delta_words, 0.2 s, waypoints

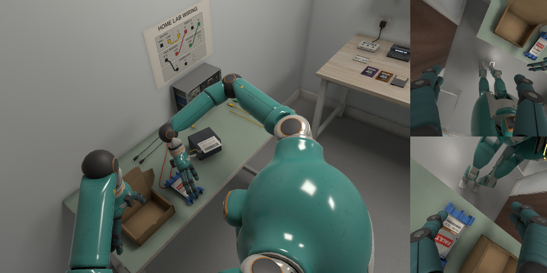R -132 969 725, 33 86 -40, -2 -41 -91, 114, tips 0 -66 145, 12 65 146, -12 65 147. L -270 716 424, 0 100 0, 33 0 95, 126, tips 0 75 145, 12 -74 147, -12 -74 147. Base. Camera 1077, -7 70 71, 100 9 0

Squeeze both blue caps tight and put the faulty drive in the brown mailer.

R left 18 down 5 away 16 tipaway 1 ccw 13 tipleft 12t500500500i500500500m500499500 L down 1
